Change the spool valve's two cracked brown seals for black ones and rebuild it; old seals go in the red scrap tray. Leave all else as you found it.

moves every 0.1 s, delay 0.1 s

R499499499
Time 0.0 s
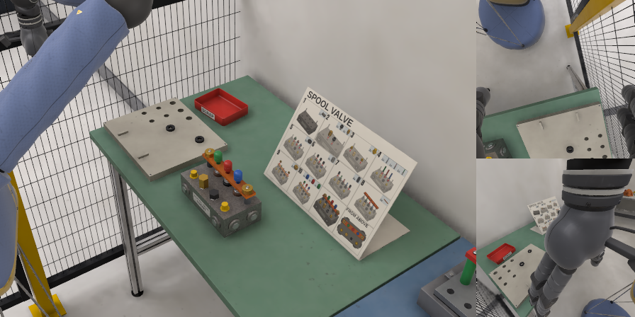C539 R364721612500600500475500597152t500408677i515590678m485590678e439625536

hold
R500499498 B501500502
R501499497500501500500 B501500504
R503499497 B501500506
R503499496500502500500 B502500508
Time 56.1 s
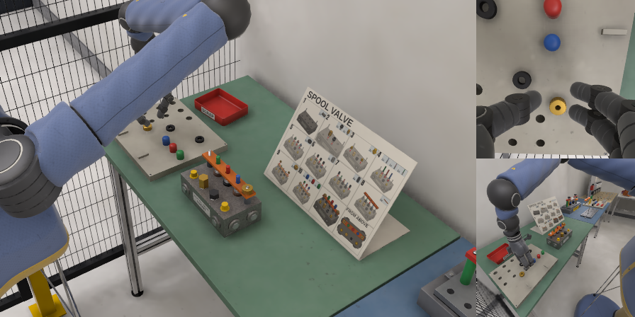C539 R433773642500600501414501449034t500471677i515527678m485528678e492646561

R532486459499506500500i500501500e527490457
R530486460499506500500e525491457
R530486460499505500500e525493455
R531486460499505500500e523494454
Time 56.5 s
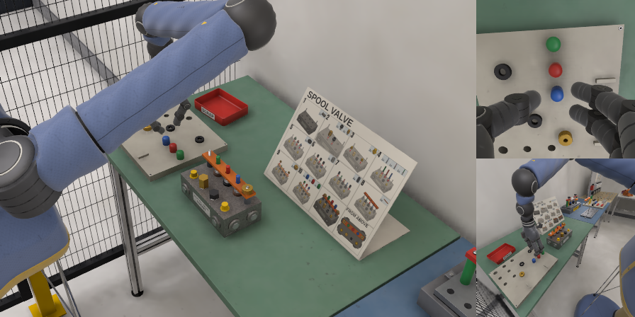C539 R447767625500600501410500456035t500471676i515528678m485528678e504641541

R532486459499506500500e521494452
R531486460499506500500e519494451
R531486460499506500500e517495450
R531486460499506500500e515496449
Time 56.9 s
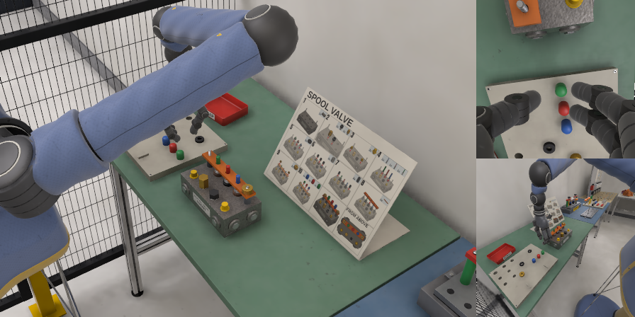C539 R461761607500600501407500464035t500471676i515528678m485528678e513638519

R531486459499505500500e513497448
R531487460499505499500e511498448
R531489460499506499500e510500447
R531492459499506500500e508502447
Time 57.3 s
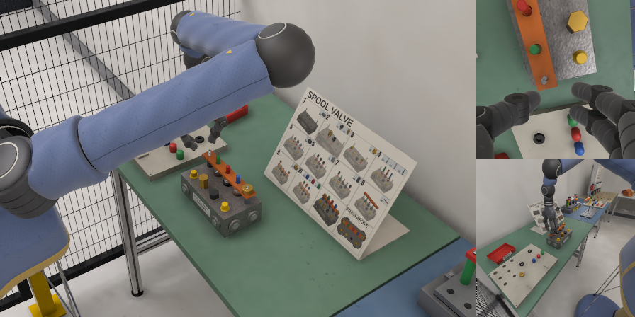C539 R476756589500600501404500472035t500471676i515528678m485528678e518637495

R532495459499506500500
R532498458499506499500e502499449
R532499459499505499500e497492450
R531499460499505500500e497498450
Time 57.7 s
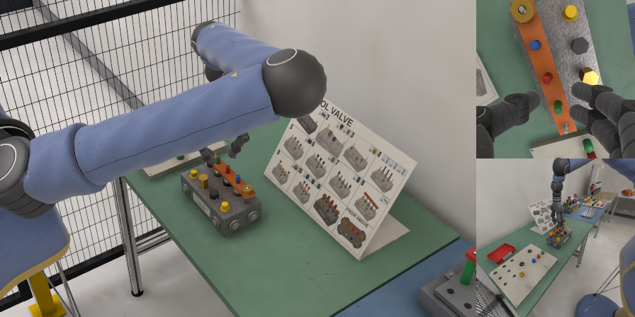C539 R490756571500600500402500480035t500471676i515528678m485528678e519635472

R530499461499505500500e499507451
R528499463499505499500e500512455
R523499470499505499500e499510465
R515499480
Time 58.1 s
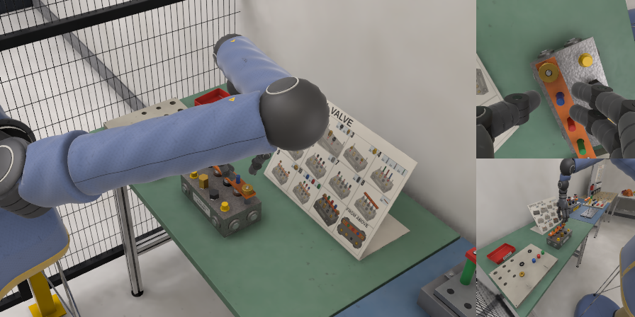C539 R503756555499600500401499488035t500471676i515528678m485528678e518639453

R508498489499502499500
hold
R499499500
hold
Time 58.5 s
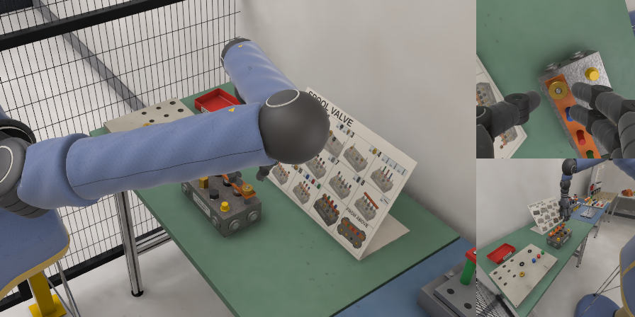C539 R505756552500600500401500490035t500471676i515528678m485528678e518640450

hold
R498503500
R498508500
R498514500
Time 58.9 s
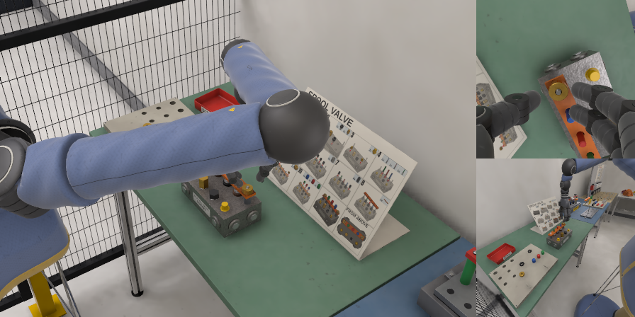C539 R505758552500600499401500490035t500471676i515528678m485528678e518641450

R498517500
R499515500
R499510500
R498503500501500500500e500502497
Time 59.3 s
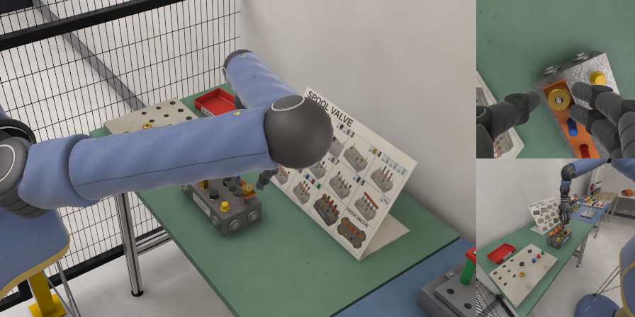C539 R505765552500600499401500489035t500471676i515528678m485528678e520644452

Re499500497
hold
Rt500504500i500495500m500496500
Rt500505500m500495500
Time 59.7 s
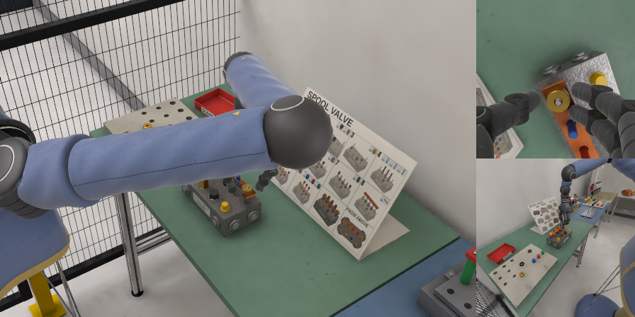C539 R505765552500600500401500489034t500471676i515527678m485528678e520644451

Ri500495500
Rt500505500i500495500m500495500
Rt500505500i500495500m500495500
Ri500495500m500495500
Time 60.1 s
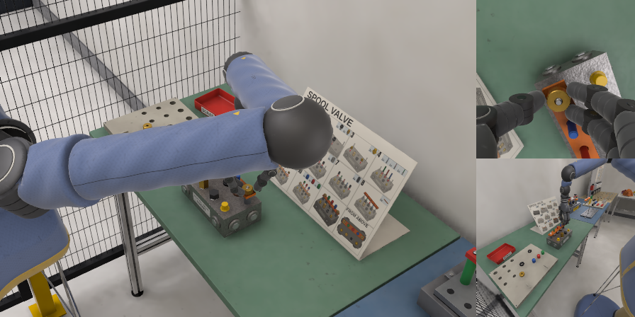C539 R505765552500600500401500489021t500478676i515521678m485522678e520644451

Rt500505500i500494500m500495500
Rt500503499i500497499m500497499
Rt500510496i500492497m500492497
Rt500517492i500487494m500487494
Rt500518492i500485494m500485494
Rt500518492i500485494
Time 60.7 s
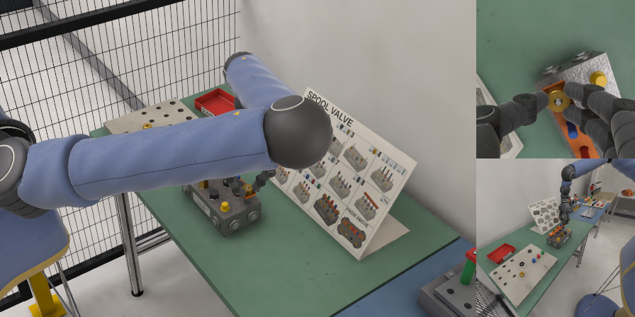C539 R505765552500600500401500489015t500481676i515519678m485519678e520644451

hold
hold
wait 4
R498498501500483499500
R498498501500466499500
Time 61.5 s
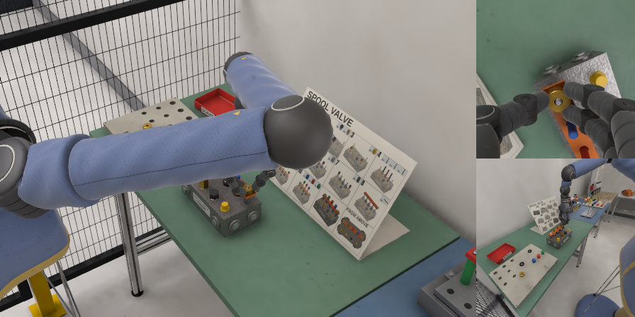C539 R505765552500600500402500479015t500481676i515518678m485519677e520644452

R498498502500461500500e499497501
R498498501500460500500
R498498501500460499500
R498498501500462499500e499497500
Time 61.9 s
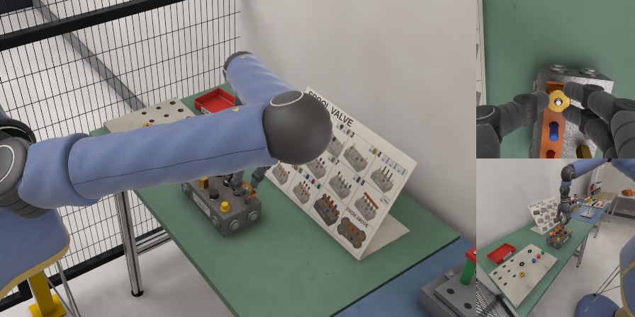C539 R505765553500600500430500428015t500481676i515518678m485519677e519642453

R498498501500476500500
hold
R498498500501499500500
hold
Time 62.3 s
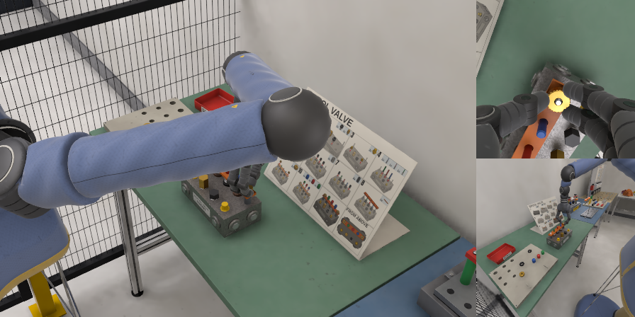C539 R504765553500600500447500415015t500481676i515518678m485519677e519641453

Rt500513495i500489496m500489496
Rt500505499i500496499m500496499
Rt500499500i500501500m500501500
Rt500498500i500502500m500502500
Rt500497500i500503500m500503500
Ri500503500m500503500
hold
Ri500502500m500501500
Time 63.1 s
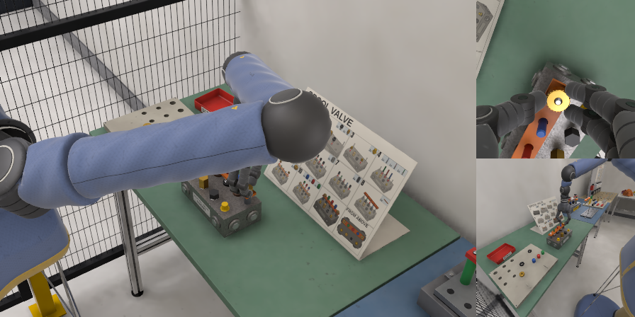C539 R504765553500600500447500415023t500477676i515522678m485523678e519641452

R499498500500503500500t500497500i500504500m500502500
R499498500500516500500t500494500i500506500m500505500
R499499500500531500500t500494500
R499499500500538500500e501504499
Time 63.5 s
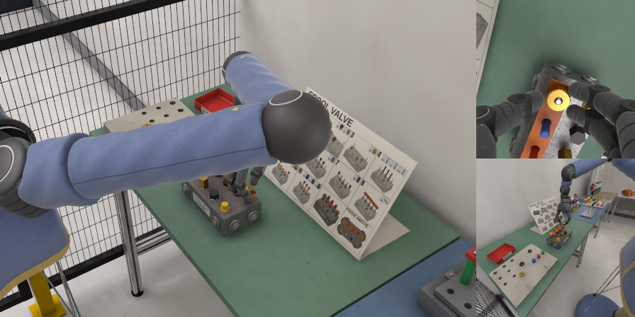C539 R504765553500600501429500430032t500472676i515527678m485527678e519643452

R498499499499537500500m500502500
R492497497500523500500t500499500i500501500
R486497495
R481497502
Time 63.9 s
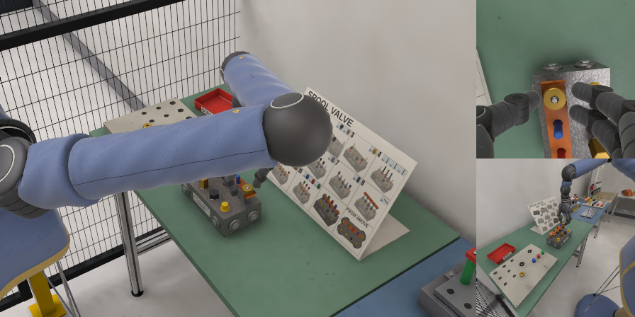C539 R502764552500600501409500459037t500469677i515528678m485528678e519643451

R478498510
R475500506t500505499
R476500496t500507499e499498502
R485499483t500508499
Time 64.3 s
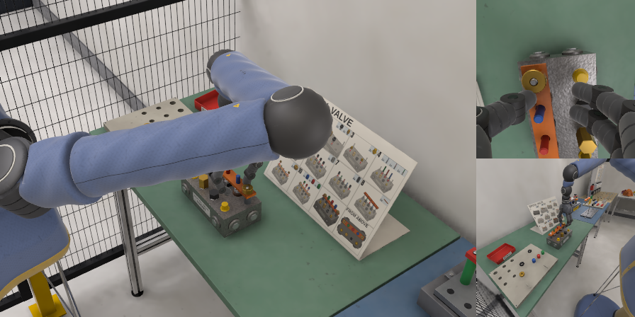C539 R493764554501600500409501459039t500467677i515528678m485528678e519641455

R497499475t500507499
R509500473
R519499480t500499500
R522499493t500496501
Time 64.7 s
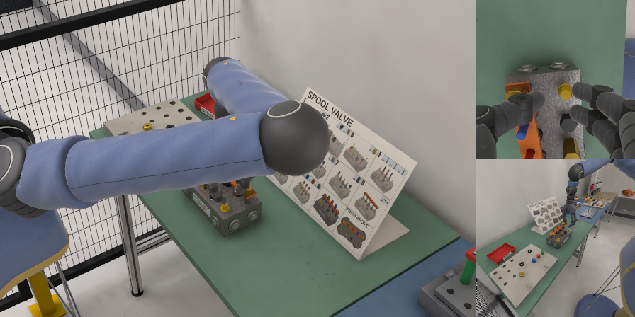C539 R496764544500600501409500459030t500476676i515529678m485529678e518645444

R520499506t500495501e500500502
R510498518t500496501
R499498526t500495501
R487498526t500497500
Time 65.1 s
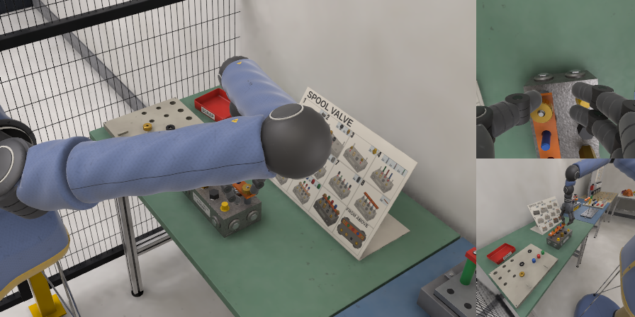C539 R502764549500600500409500460039t500467677i515529678m485528678e519643449

R478499519
R474499507t500505499
R475499495t500506499
R485499482500500500500t500507499e498502485
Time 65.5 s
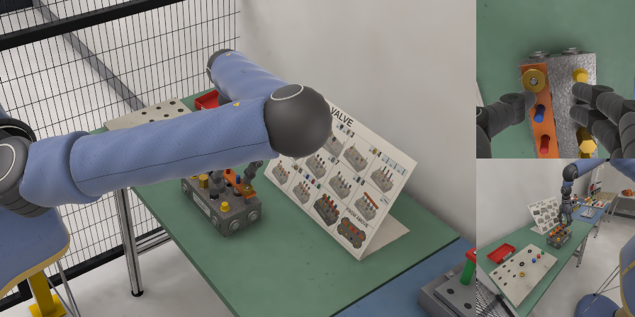C539 R493764554500600500409500459040t500466677i515529678m485528678e520642455

R497499474t500507499
R510499473
R519499479
R522499493t500496501
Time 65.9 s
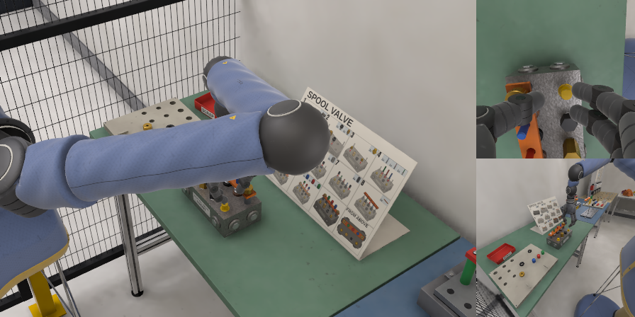C539 R496764544500600501409500459030t500476675i515529678m485529678e518644444

R520499506t500494501
R510498518e502496515
R499498525t500494501e503493524
R487498526t500496501e503494527
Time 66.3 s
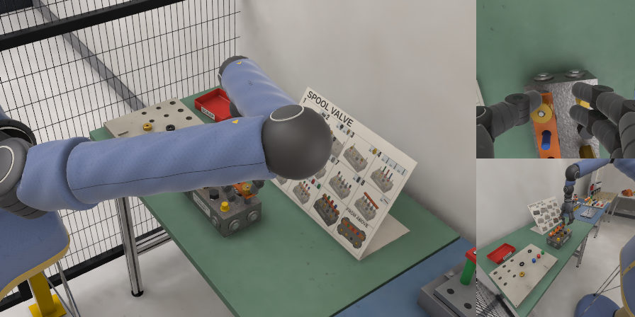C539 R502764549500600500408500460039t500467677i515529678m485529678e519643449

R478499520e503497522
R474499507t500504500e501499511
R475499494t500506499e500501498
R485499482t500506499
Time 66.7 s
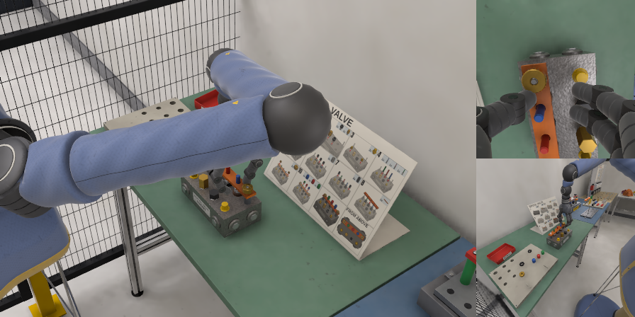C539 R493764554501600500409501459040t500466677i515529678m485529678e519641456

R497499474t500506499
R510500472t500504500
R519499479
R522499493t500496501e498505487
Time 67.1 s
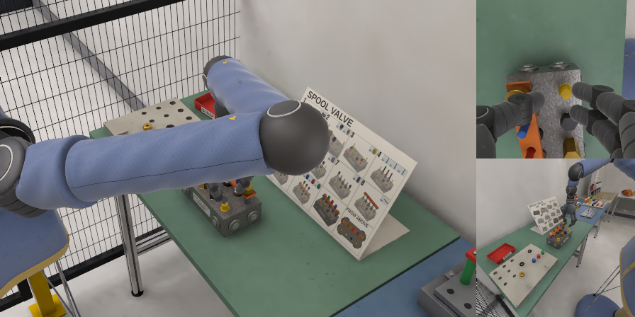C539 R496763544500600501409500459029t500477675i515529678m485529678e518645444

R520499506t500494501e500500501
R510498518t500495501
R500498524t500494501
R496499518t500496501
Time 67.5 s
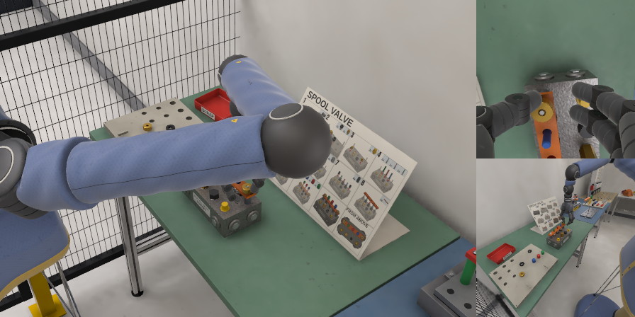C539 R502763549500600500409500460038t500468677i515529678m485529678e519643449

R495500507
hold
Rt500503500
R496499501t500504499
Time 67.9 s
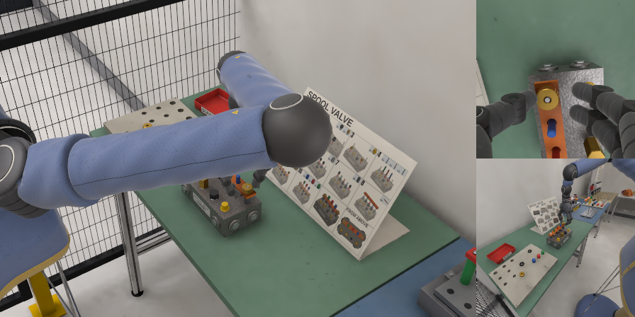C539 R502763551500600500409500459040t500466678i515529678m485529678e519643451

R489499507t500505499
R480499512t500506499
R474499506e501497511
R474499495t500508498e499498500
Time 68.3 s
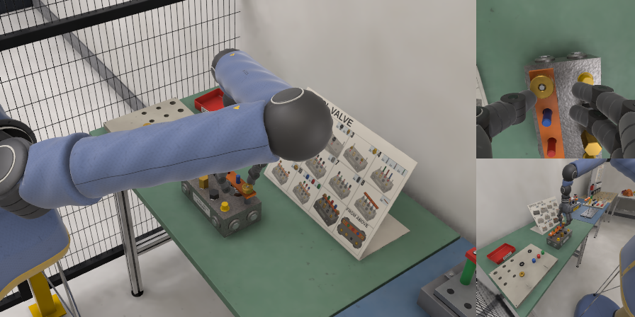C539 R496763554500600500409500459040t500466678i515529678m485529678e520641456

R485499482t500508498
R497499474
R509499474
R517499481t500498500
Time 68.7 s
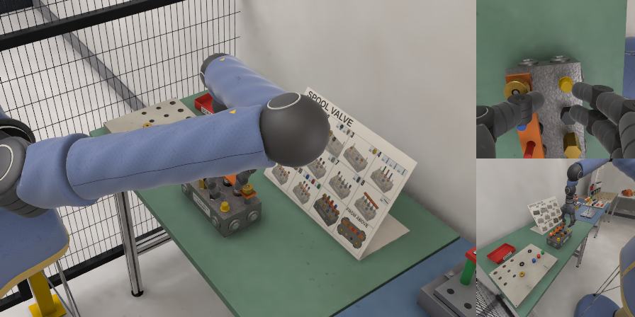C539 R494763546500600501409501459030t500476675i515529678m485529678e518643446

R521499494t500497501
R520499506t500494502e500500501
R510498517t500494502
R499498525t500493502
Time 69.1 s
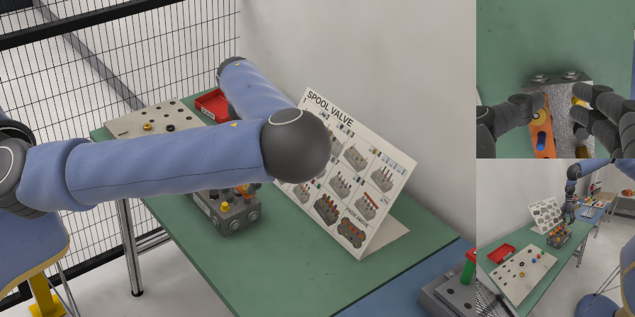C539 R502763546500600500409500459033t500473676i515529678m485529678e518643446

R487499526t500494501
R478500520
R474499507t500503500
R475499494t500505499
